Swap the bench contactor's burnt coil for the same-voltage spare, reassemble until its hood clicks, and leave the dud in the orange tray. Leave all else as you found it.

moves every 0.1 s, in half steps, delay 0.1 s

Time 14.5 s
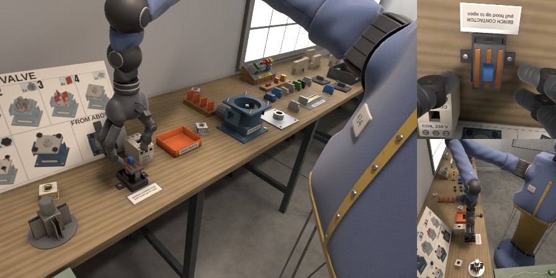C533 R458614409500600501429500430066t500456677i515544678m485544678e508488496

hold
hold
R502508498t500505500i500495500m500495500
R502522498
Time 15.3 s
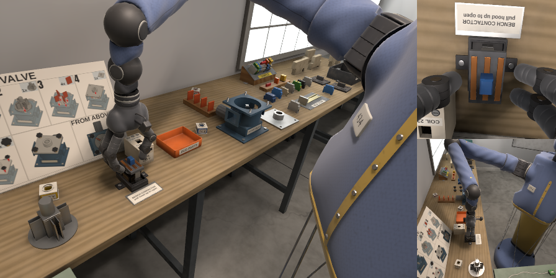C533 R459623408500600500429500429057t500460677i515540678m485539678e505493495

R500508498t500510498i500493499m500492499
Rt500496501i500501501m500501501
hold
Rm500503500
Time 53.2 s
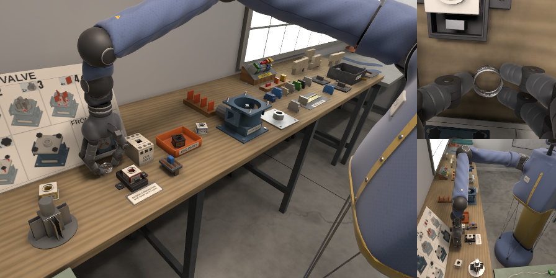C533 R437636419500600500429500429028t500474677i515524678m485524679e517507480

Rt500506498i500497499m500495499
Rt500510497i500496498m500493498
R502496496
R502482496i500495498
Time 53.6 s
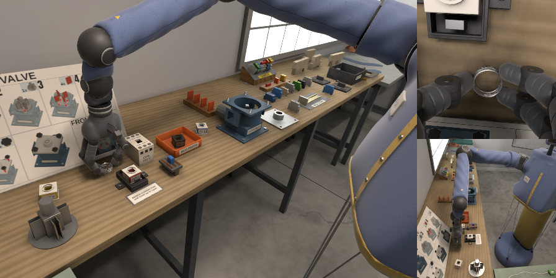C533 R437636419500600500429500429026t500474677i515523678m485523678e517507480

R504462496i500494498m500493498e502482498
R515436491e510460503
R530422485
R557434471
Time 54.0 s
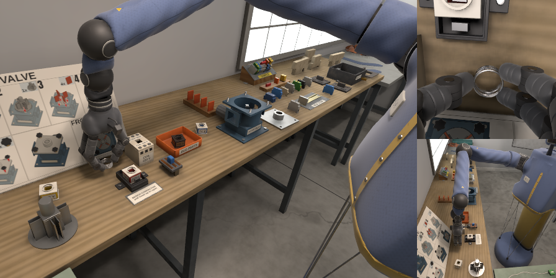C533 R438630418500600500429500429026t500475677i515523678m485523678e518502480

R576462463
R580488462e512492517
R570504467e507500511
R549516475
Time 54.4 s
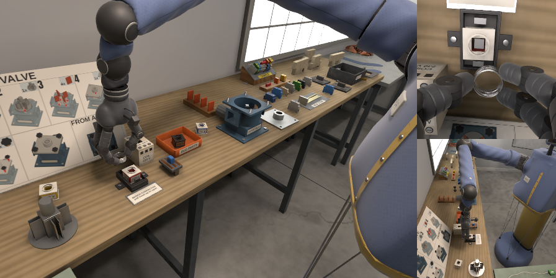C533 R452621412499600500429499429026t500475677i515523678m485523678e523496485

R528518485
R511510493
hold
hold
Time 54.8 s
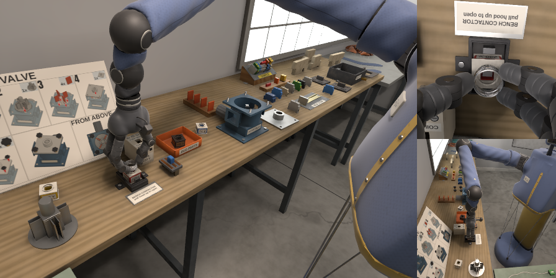C533 R459624409499600500429500429026t500475677i515523678m485523678e523497486

hold
R502502496
R502506496
R502508498
R502506498
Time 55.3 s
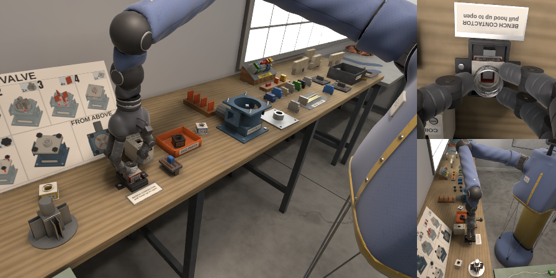C533 R459625409500600500429500429026t500475676i515523678m485523678e523498486

R502506498
R502504498
hold
hold
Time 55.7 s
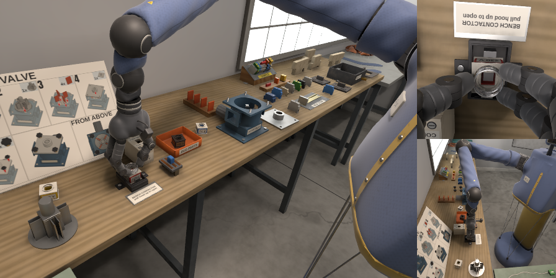C533 R459626409500600500429500429026t500475677i515523678m485523678e523499486

Rt500506498i500496499m500495498
Rt500502500i500499500m500498500
Rt500499500i500501500m500501500
Rt500498500i500502500m500502500
R500500496t500497500i500503500m500504500
Rt500496500i500504500m500505500
Rt500493500i500507500m500510500
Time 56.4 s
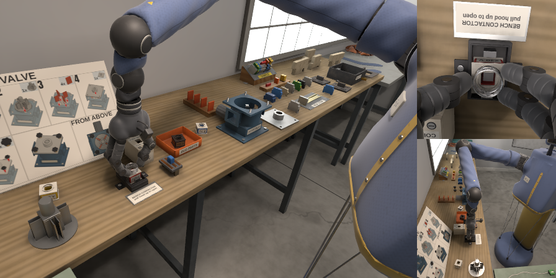C533 R459627409500600500429500429031t500472677i515526678m485524678e522499486

Rt500495500m500508500
Rm500504500
hold
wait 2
R502482498t500492500i500508500m500508500
